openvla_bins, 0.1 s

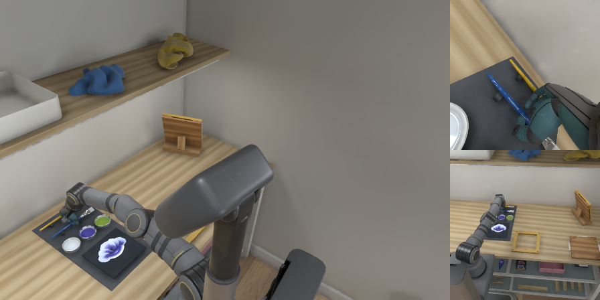R -602 291 1277, 5 83 55, -86 -24 44, 10, tips 14 24 90, 15 55 91, 5 37 62. Base. Camera 1049, 10 -81 -58

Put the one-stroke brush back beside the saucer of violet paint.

130 125 124 128 128 128 31 128 128 128 128 128 128 128 128 128 128 128 128
